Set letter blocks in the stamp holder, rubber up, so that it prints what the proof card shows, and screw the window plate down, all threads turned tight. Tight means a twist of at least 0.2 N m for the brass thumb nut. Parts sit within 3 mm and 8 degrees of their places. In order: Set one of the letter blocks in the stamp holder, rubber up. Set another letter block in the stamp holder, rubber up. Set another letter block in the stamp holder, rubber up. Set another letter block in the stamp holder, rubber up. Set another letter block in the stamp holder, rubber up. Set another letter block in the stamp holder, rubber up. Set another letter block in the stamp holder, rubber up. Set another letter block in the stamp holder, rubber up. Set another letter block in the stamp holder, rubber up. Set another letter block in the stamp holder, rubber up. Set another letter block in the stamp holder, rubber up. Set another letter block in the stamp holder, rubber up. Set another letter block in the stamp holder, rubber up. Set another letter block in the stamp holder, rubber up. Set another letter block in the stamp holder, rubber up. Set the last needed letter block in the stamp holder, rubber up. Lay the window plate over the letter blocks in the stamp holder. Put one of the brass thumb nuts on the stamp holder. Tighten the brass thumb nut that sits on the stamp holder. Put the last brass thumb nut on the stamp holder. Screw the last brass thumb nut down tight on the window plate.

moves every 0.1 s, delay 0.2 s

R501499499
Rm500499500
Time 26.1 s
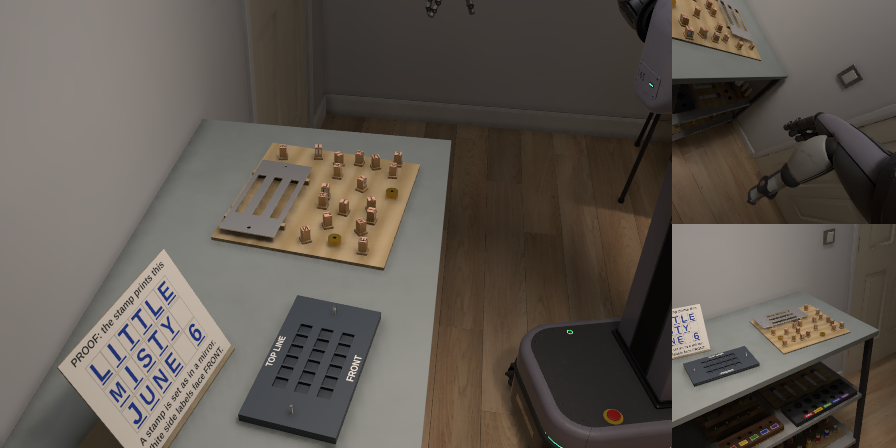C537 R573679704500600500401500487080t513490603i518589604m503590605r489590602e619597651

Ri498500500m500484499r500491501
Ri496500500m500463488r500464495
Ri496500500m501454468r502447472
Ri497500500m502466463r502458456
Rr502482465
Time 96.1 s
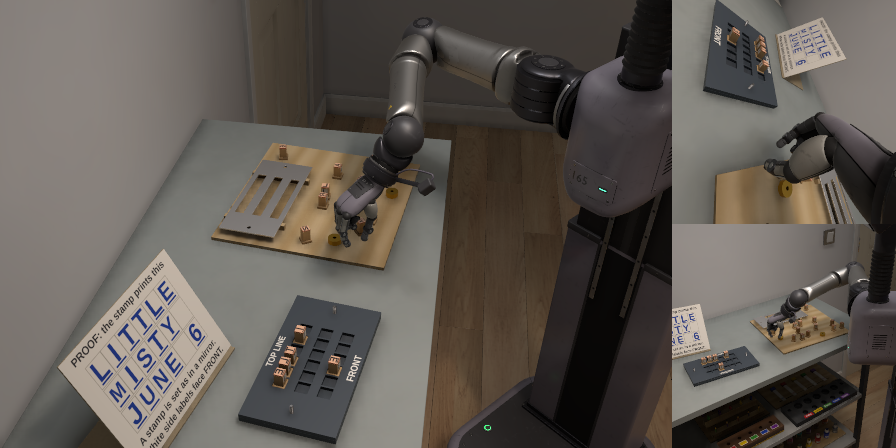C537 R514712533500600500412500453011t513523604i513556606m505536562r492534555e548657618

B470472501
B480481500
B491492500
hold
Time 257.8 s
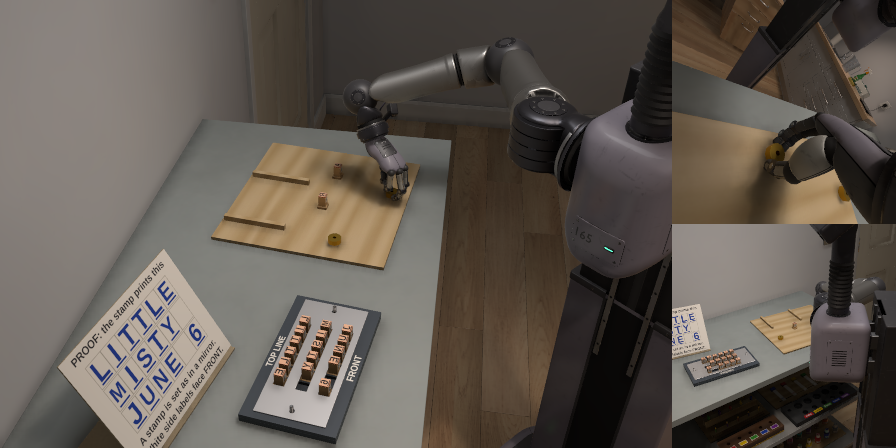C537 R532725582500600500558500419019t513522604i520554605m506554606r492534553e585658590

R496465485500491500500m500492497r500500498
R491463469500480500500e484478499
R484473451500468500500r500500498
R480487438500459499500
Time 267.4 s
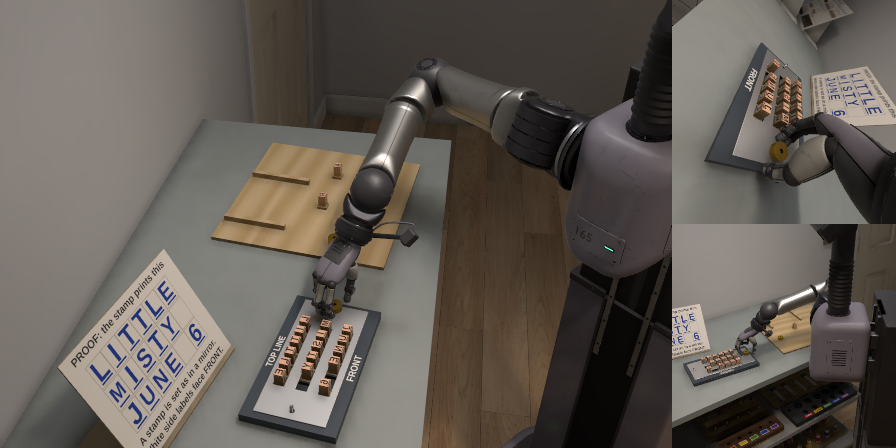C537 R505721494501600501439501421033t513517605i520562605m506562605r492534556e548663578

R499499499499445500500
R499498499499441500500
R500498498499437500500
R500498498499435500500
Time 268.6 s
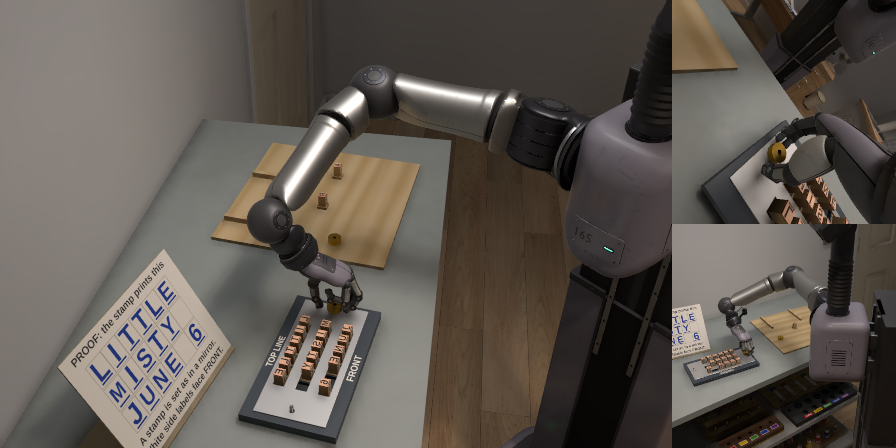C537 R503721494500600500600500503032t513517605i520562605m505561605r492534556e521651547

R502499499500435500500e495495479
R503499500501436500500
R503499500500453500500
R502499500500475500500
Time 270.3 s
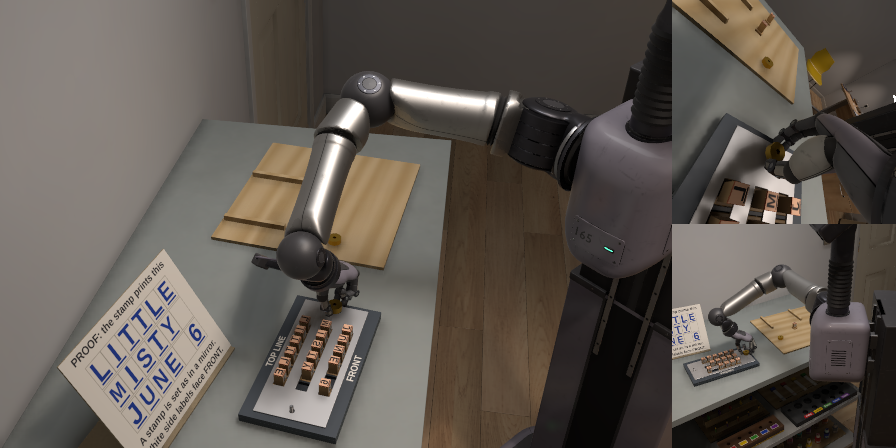C537 R503721493500600500572500569019t512524604i520556605m506556605r492534554e517648535

R500499501500568500500r500500498
R500499501500569500500i498492498r500500498
R500499501500569500500
R501499502500569500500t503511497r500500498
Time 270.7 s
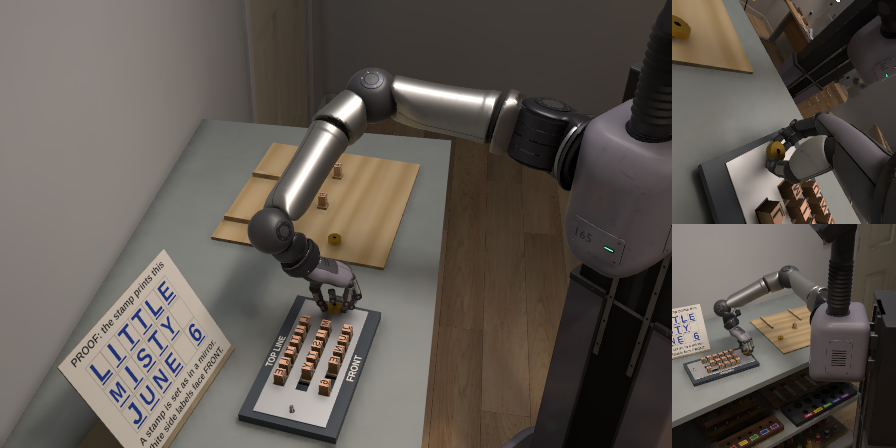C537 R503721493500600500600500493018t512525604i521556605m505556605r492534551e521650548

R501499502500569500500
R502500501500569500500
R502500501500568500500i499491498r500501498
R502500501499566501500e542519538
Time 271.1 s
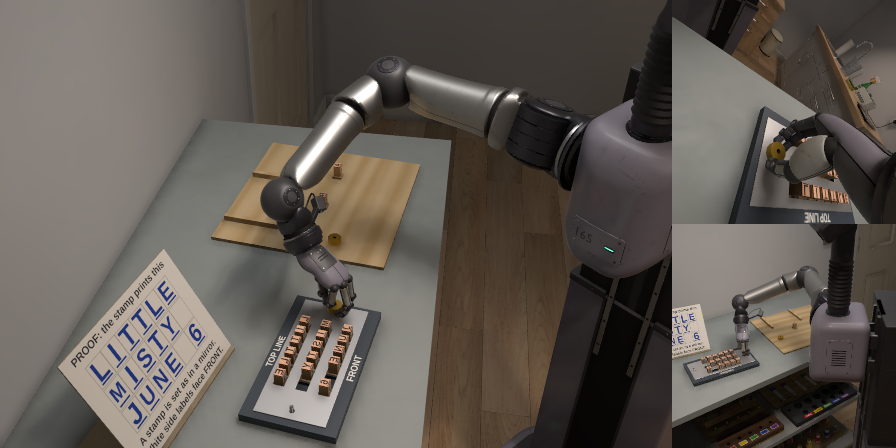C537 R503721494500600501560501420018t512525604i520556605m504556605r492534549e533655566

R502499501499561501500
R503499501499556501500
R503499500500552501500m501493497r500501499
R503500500500550501500
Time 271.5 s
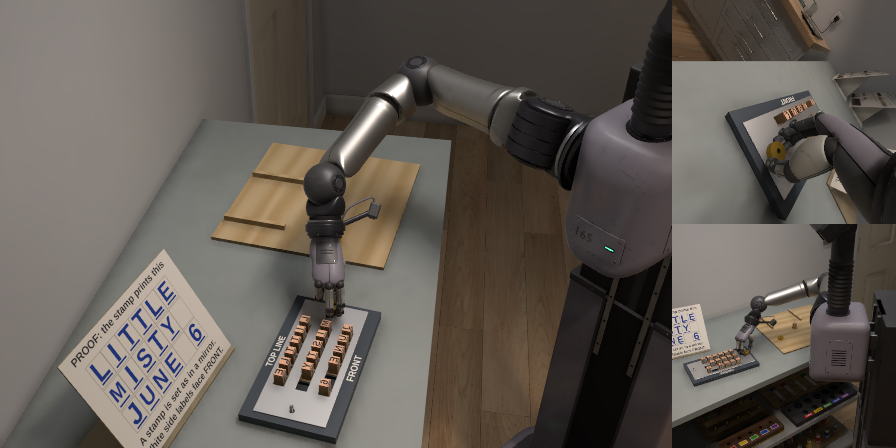C537 R503721494501600501493501400018t512525604i521556605m504556605r492535547e544660575

R503500499500550501500e505513502
R503499499500553501500e497519495
R503499498500558501500
R503499498500561501500
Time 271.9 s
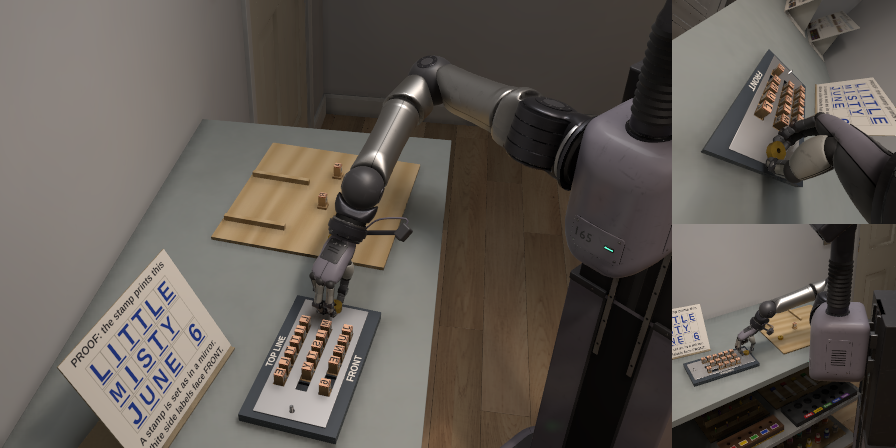C537 R504722494501600500429501429018t512525604i521556605m506556605r492536547e548664578

R503499498501562501500
R502499498501563501500
R502499498502565501500t503510497i498490497
R501499498502567501500
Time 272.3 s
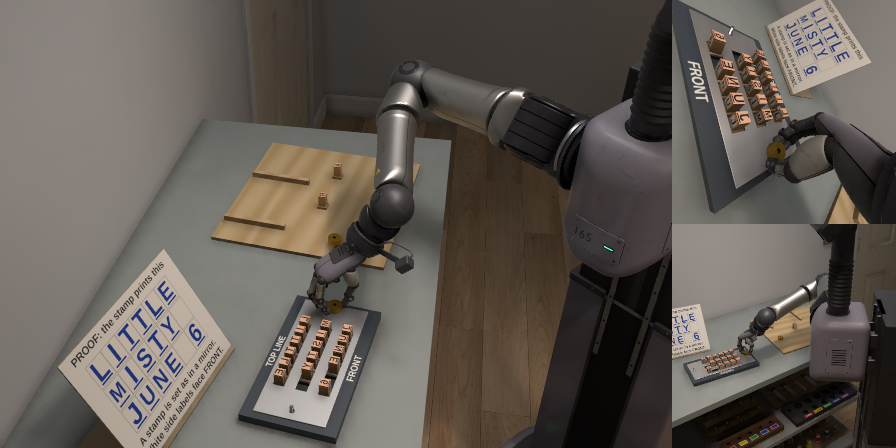C537 R504722494502600499401502487018t512525604i521556605m506556605r492536546e537658570

R500499499502568501500
R499499499502563501500
R500498499501543501500
Rt504513497i498493498m499495498
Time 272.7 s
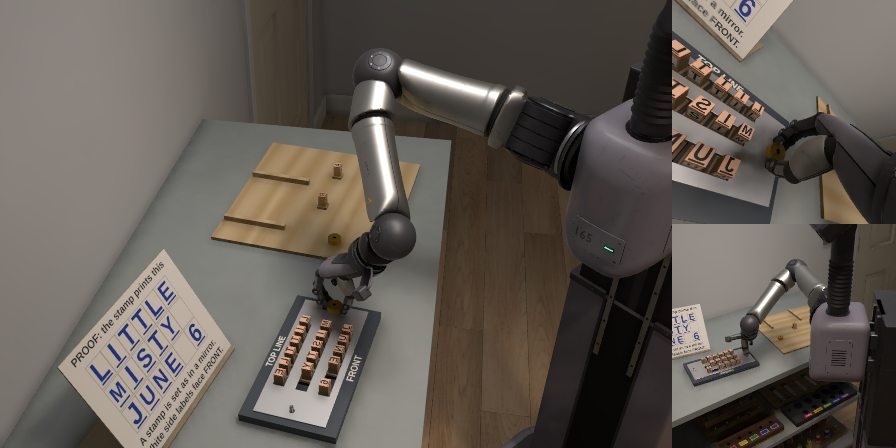C537 R504722493501600499423501564018t513524604i521555605m506555605r492536546e521643546

hold
hold
hold
hold
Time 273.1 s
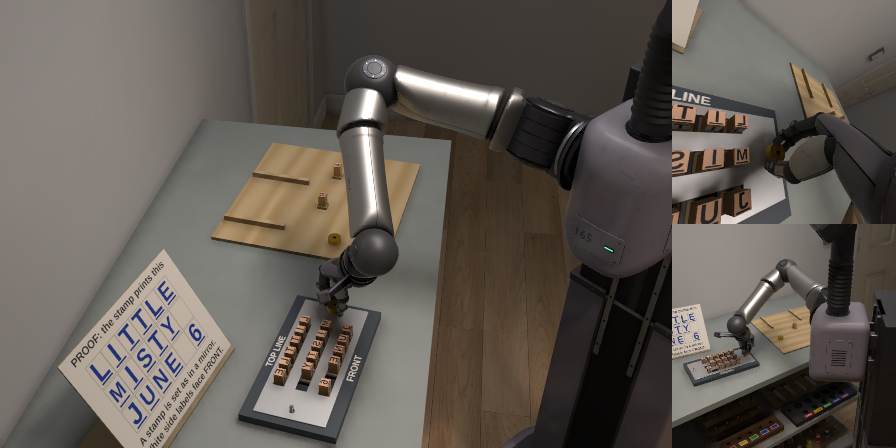C537 R503722493500600499452500588019t513523604i520554605m505555604r492536546e519642538

Rt502509498i499495499m500496499
R500499500500498500500t501503500i500498500m500499500
R500499499500495500500t500499500i500501500m500501500
R501499498500488500500t500498500i500502500m500502500
R501499498500471500500t500497500i500503500m500504500e505502515
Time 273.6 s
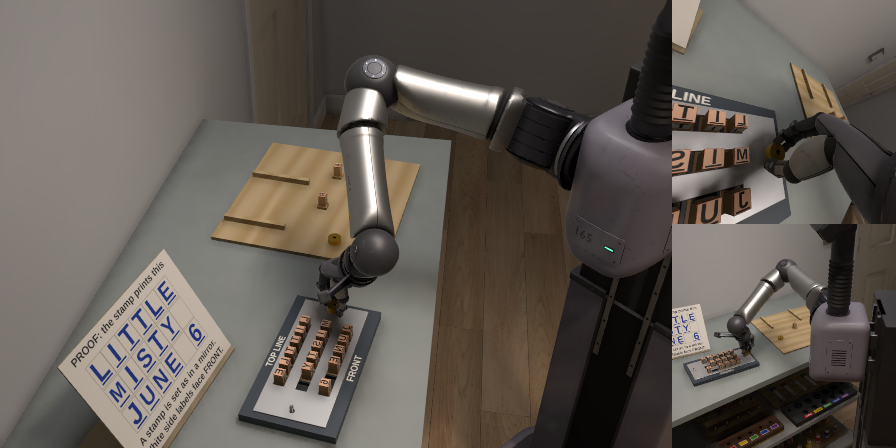C537 R503721493500600500451500587020t513522605i520555605m505555605r492536546e519642538

R502500498500452500500t500496500i500504500m500504500
R503500499500440500500
R504499500500436500500r500499503e529523562
R504499500500436501500i500501500m501501500r500499504
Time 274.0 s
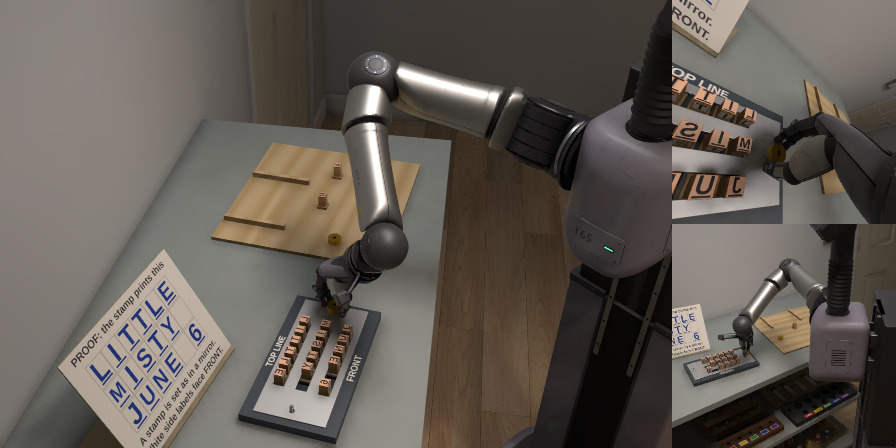C537 R503722493500600500426501568027t513519605i520559605m505559605r492536546e521643544

R503499500500437501500i500501500m501501500r500499504e555561571
R503499500500437501500r500499505e562564559
R501500501500437501500m500501500r500499504
R500500502500439501500r500499503
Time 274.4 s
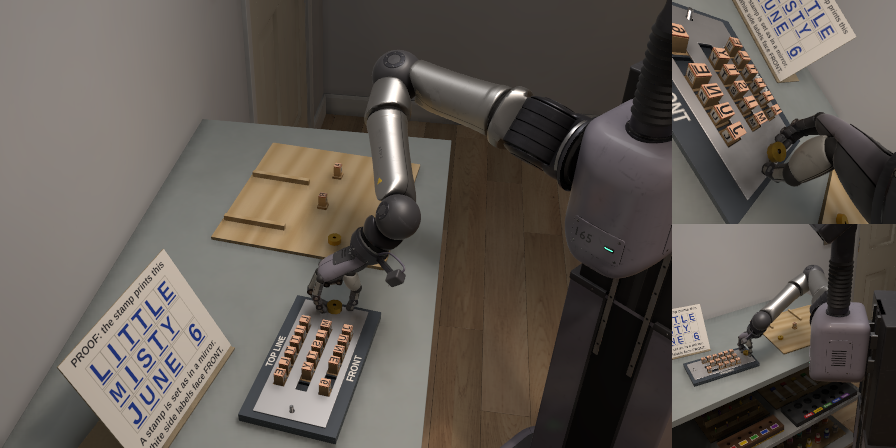C537 R504721493501600500400501495030t513518605i520561605m505561605r492535550e534655567

R499499502500441501500
R499499501500443501500
R498499500499444501500
R498499500499444501500
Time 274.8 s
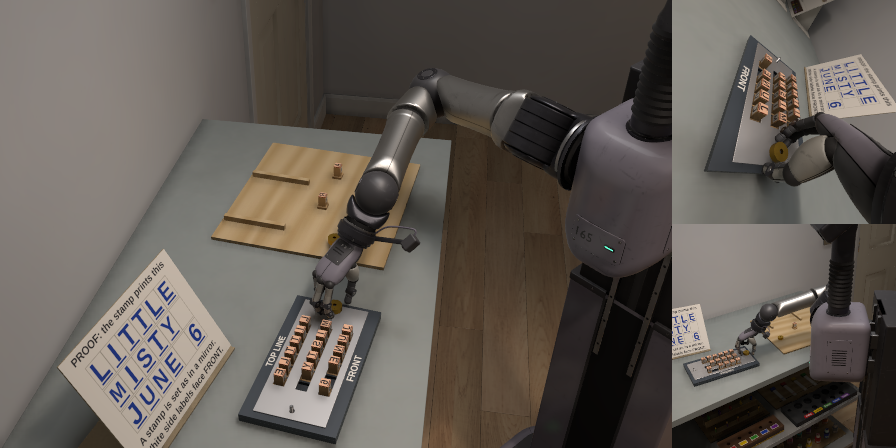C537 R505722494502600501431502428031t513517605i520561605m505562605r492534554e550668578

R499498499499440501500r500500501
R499498499499437500500
R499498499499435500500
R499498498499434500500
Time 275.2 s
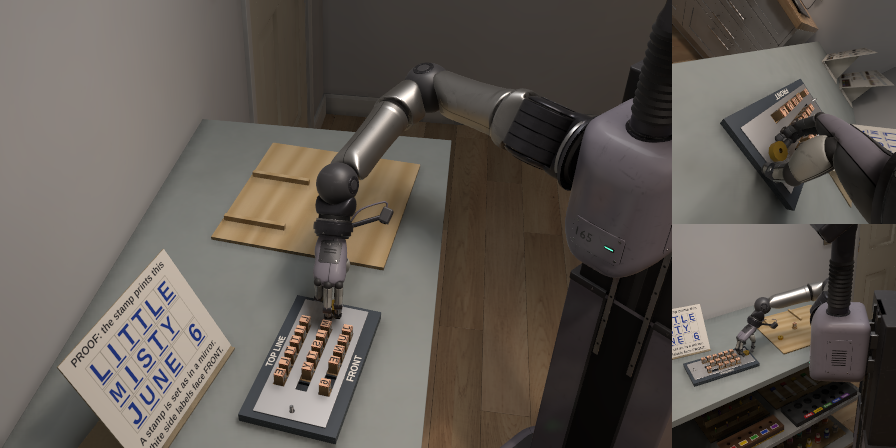C537 R504722494500600501503501400031t513517605i520561605m505562605r492533555e541661574

R499498498499434500500
R500498497499434499500
R500499497499434499500
R500499497499434499500
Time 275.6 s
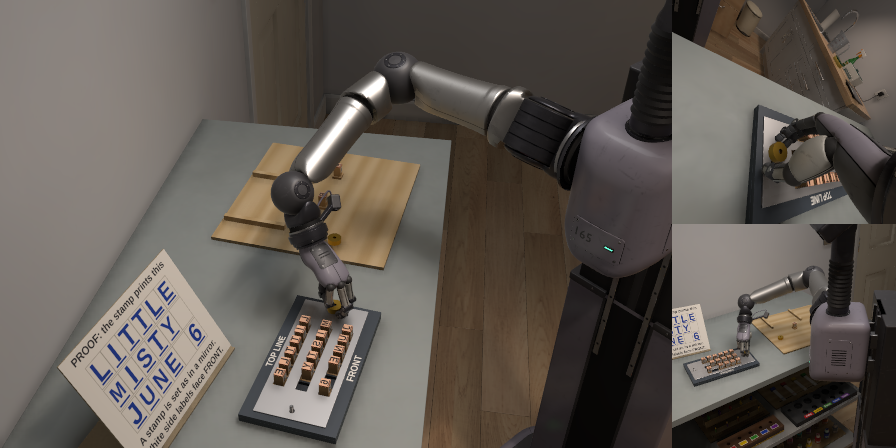C537 R503722494499600501568501427031t513517605i520561605m505562605r492534555e530651562

R500499498500435500500
R500499498500435500500e487494458
R501499498500435500500
R501499498500435500500
